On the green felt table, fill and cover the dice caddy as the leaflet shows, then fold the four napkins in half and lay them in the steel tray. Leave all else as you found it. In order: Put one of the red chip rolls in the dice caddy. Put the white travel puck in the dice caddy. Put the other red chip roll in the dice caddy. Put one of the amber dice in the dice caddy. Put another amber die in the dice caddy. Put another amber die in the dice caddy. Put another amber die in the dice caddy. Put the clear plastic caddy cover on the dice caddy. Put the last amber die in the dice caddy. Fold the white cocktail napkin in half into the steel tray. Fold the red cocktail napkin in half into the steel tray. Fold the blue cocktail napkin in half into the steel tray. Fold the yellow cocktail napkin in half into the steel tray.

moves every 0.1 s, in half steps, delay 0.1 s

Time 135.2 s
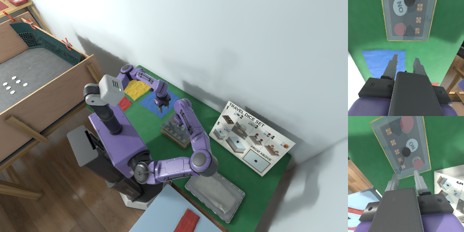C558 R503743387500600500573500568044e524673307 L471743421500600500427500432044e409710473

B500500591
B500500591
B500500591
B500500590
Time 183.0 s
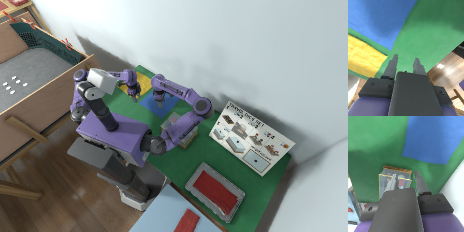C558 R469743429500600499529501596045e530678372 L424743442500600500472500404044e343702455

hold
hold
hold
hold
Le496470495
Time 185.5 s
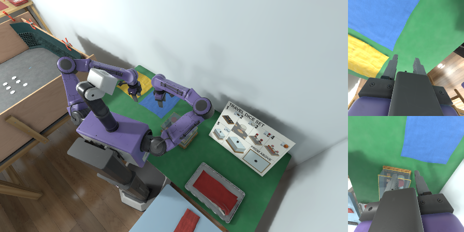C558 R470744431500600499531501595045e529678373 L425744445499600500470500405044e347660438

R517528547501518498500 L528530576501518498500
R517530551502522501500 L531532582501522498500
R518532554502522501500e491520527 L533534583500522500500
R518532554502522501500e489522528 L535534584501522498500e538548533
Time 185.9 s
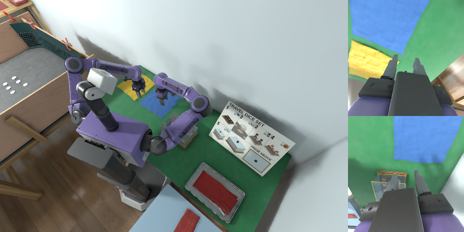C558 R473749439500600499542501591045e528679377 L430749458500600499459499409044e352666443

R516534553501522498500e485520531 L535534584503522499500e539550532
R516532553501522498500e483518530 L535532584503522499500
R512530551501522498500 L533530579501522498500
R513528546502520501500 L532528573501520498500
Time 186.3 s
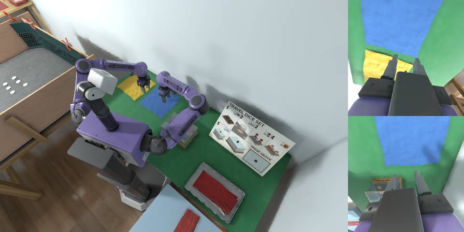C558 R476755449500600499554500584045e525683382 L436755474499600499447499415044e360675449

R510522535502516501500 L526522559501516498500
R508516526502510501500 L520516541503512499500
R504508514 L510508522
R501502505501502498500
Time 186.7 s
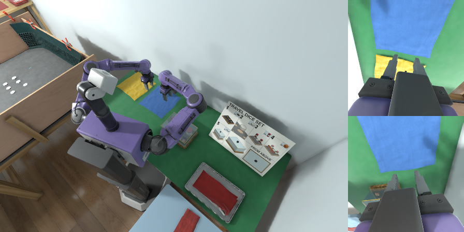C558 R478759455500600500561500579045e522685386 L441759484500600499439499421044e367682451

hold
hold
hold
R500510500 L500510500
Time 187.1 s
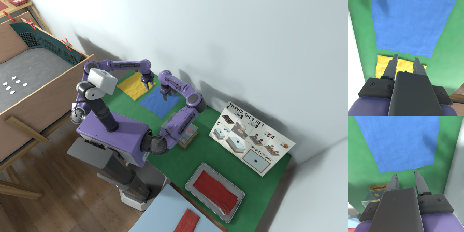C558 R478759456501600500562500579045e522685387 L441759484500600500438500421044e367682452

R500522500 L500522500
R500542500499500502500 L500542500
R501558498e508534507 L502556501
R501568498 L502568501
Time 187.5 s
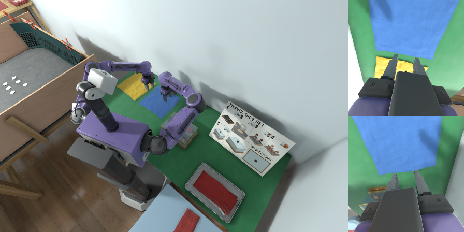C558 R478764456500600500562500579045e522687388 L441764484500600500438500421044e368684452

R501570498 L502570501e503540511
R500564500 L500564500e506538510
R500556500 L497556501
R500546500 L500548500501502498500
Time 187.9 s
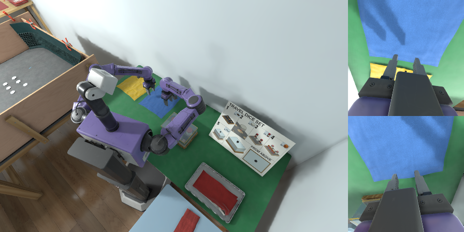C558 R478776455500600499562501579045e522694390 L441776485500600500438500421044e369690454

R501542498 L500542500
R501534498 L501532498
R500526500 L500524500
R498518499 L500518500
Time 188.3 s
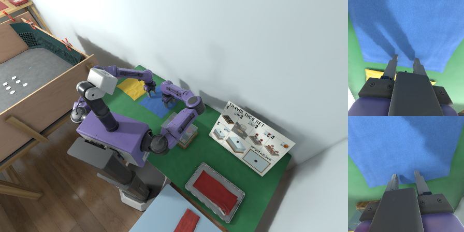C558 R478784455500600499562501579045e522697391 L441784485500600500438500422044e371694455

R500512500 L500514500
R500510500 L500510500
L500506500
R500504500
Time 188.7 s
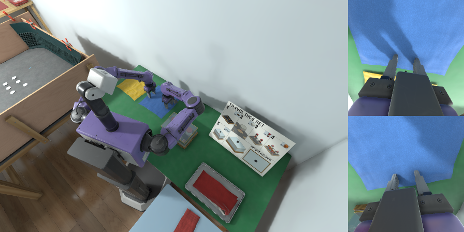C558 R478786455500600500562500579045e521698392 L441786485500600500438501422044e371695455

hold
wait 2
R500502500500500500497
R500504500500500500495 L500504500497500501496
hold
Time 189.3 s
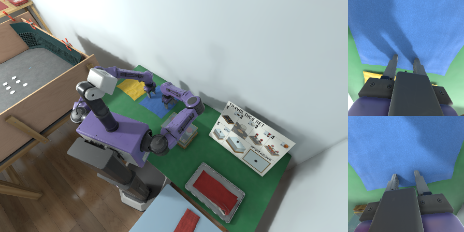C558 R478786455500600500562500579044e521699392 L441786485501600501438501422044e371695455

hold
L500504500500500500500
hold
hold
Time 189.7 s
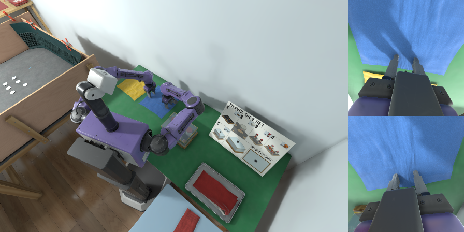C558 R478786455500600500562500579041e521699392 L441786485500600500438500422040e372695455

hold
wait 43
R500504500500500500496 L500504500500500500496
hold
hold
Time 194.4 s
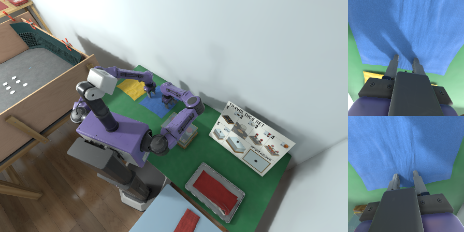C558 R478786455500600500562500579037e521699392 L441786485501600501438501422040e371695455

R500504500500500500497 L500504500497500501500
hold
hold
hold
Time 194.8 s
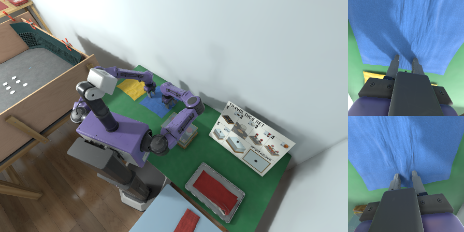C558 R478786455500600500562500579034e521699392 L441786485500600500437500422036e372695455

hold
hold
R502504501500502500503
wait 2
R500504500500500500497
hold
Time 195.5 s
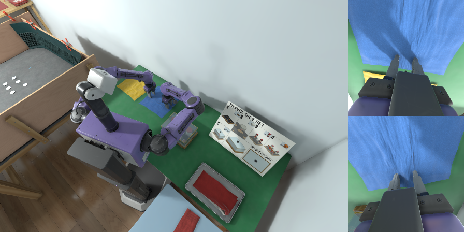C558 R478786455500600500562500578037e521698392 L441786485500600500438500422036e372695455

hold
hold
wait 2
R500504500500500500503
hold
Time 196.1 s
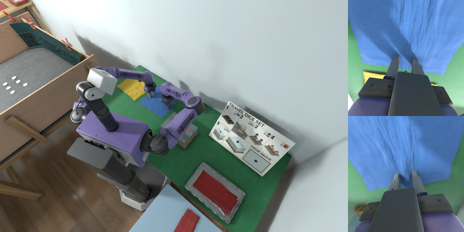C558 R478786455500600500562500578036e521698392 L441786485500600500438500422036e372695455

R500504500500500500497
hold
hold
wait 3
R502504501500500500503
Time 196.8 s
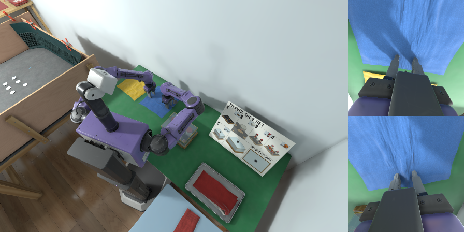C558 R478786455500600500562500578034e521698392 L441786485500600500438500422036e372695455

hold
hold
R500504500500500500497
hold
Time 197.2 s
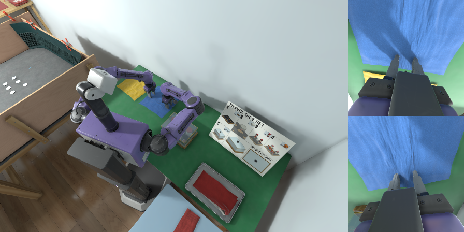C558 R478786455500600500562500578037e521698392 L441786485500600500437500422036e372695455

hold
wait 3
R500504500500500500503
hold
R500504500500500500497
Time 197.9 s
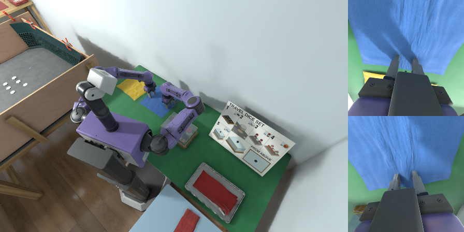C558 R478786455500600500562500578037e521698392 L441786485500600500438500422036e372695455

hold
hold
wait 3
R502504501500500500503
hold
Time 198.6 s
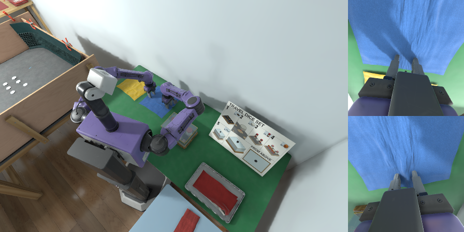C558 R478786455500600500562500578034e521698392 L441786485500600500438500422036e372695455

hold
R500504500500500500497
hold
hold
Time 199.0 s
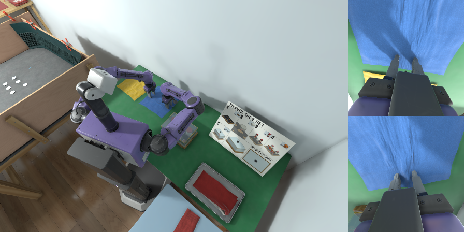C558 R478786455500600500562500579034e521698392 L441786485500600500437500422036e372695455

hold
R502504501500500500497 L500504500500500500496
R502504501500500500496
hold
hold
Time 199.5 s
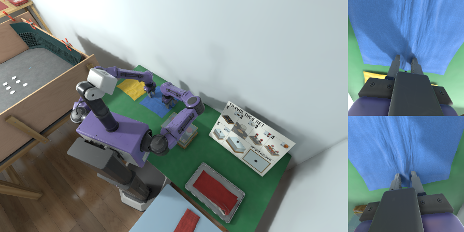C558 R478786455500600500562500579030e521698392 L441786485501600501437501422032e372695455

hold
hold
R500504500500500500503
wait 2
R500504500500500500497
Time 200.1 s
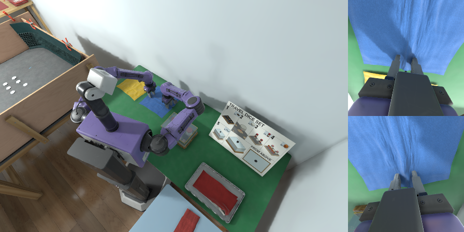C558 R478786455500600500562500579033e521698392 L441786485501600501437501422032e372695455

hold
hold
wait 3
R502504501500500500503
hold
